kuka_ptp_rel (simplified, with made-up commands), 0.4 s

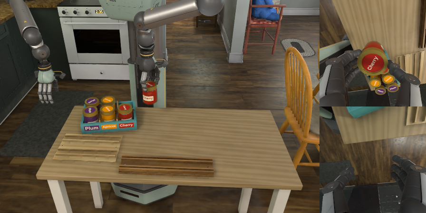R joints 80 53 -111 107 -63 -14 127, 443 -285 939, 1 0 -100, 97 25 1, 91, tips 0 -55 145, 23 54 146, 0 53 147, -23 54 147. L joints 93 46 -115 137 -73 -13 -4, 322 201 1027, -4 1 -100, 100 -5 -4, 64, tips 0 41 145, 23 -34 146, 0 -41 147, -23 -34 147. Torso joints 912. Base. Camera 1441 691 1703, -78 -31 -55, -36 93 -2

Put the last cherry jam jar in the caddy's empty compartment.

R: PTP_REL {A1 0.07, A2 0.03, A3 0.03, A4 0.17, A5 -0.11, A6 -0.03, A7 0.14}
R: GRIP(91.6)
L: PTP_REL {A1 2.81, A2 -19.90, A3 1.06, A4 -1.30, A5 1.81, A6 3.43, A7 12.44}
L: GRIP(49.5)
